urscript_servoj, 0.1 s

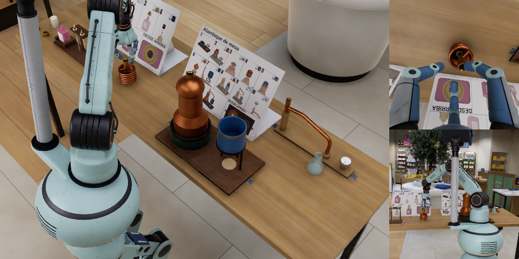R joints -44 38 83 -8 52 -23, 405 402 138, 2 2 -100, 32 95 2, 45, tips 0 -30 146, 27 15 146, -26 15 147. Torso joints 245. Base. Camera -460 -861 1307, 48 48 -73, 71 -71 0
servoj([-0.7621, 0.6590, 1.4437, -0.1455, 0.9008, -0.4055])
rq_move(174)
set_thumb([0.000, -0.030, 0.146])
set_index([0.027, 0.015, 0.146])
set_middle([-0.026, 0.015, 0.147])
set_torso([0.245])
set_base([0.000, 0.000, 0.0000])

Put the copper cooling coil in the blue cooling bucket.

servoj([-0.7793, 0.7186, 1.3499, -0.1342, 0.9614, -0.3870])
rq_move(173)
set_index([0.027, 0.016, 0.146])
set_middle([-0.026, 0.015, 0.146])
